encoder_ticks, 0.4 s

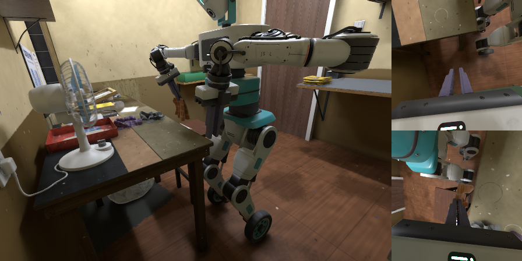R joints 95 65 -96 133 111 -95 -22, 228 -241 901, -39 1 -92, 92 0 -39, 3. L joints 69 74 -69 122 93 -85 -44, 371 276 883, 1 -20 -98, -100 2 -2, 16. Torso joints 321. Base. Camera 714 744 1134, -47 -79 -38, -84 53 -6
3124,2793,950,3565,3315,968,1801,3,2837,2889,1268,3440,3109,1077,1545,16,321,0,0,2048

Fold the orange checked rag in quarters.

3104,2816,938,3570,3289,984,1814,4,2837,2889,1268,3440,3109,1077,1545,16,321,0,0,2048
